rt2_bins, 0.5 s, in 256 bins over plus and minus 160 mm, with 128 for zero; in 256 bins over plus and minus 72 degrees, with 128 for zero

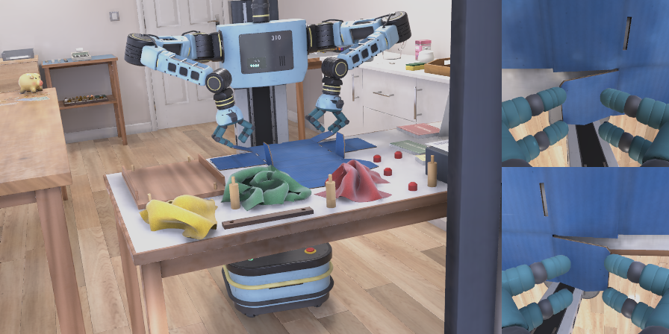R 411 -173 23, -2 19 -98, 10 -98 -20, 27, tips 19 -20 109, 19 24 110, -19 24 110, -19 -20 109. L 380 131 23, 2 -19 -98, 10 -98 19, 27, tips 19 20 109, 19 -24 111, -19 -24 111, -19 20 109. Base. Camera 2247 -413 491, -95 14 -28, 17 98 -7

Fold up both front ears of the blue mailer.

0 124 165 152 144 130 129 210 128 128 128 128 126 127 128 126 127 128 128 128 132 91 152 112 126 128 211 128 128 128 128 130 127 128 130 127 128 128 128 128 128 128
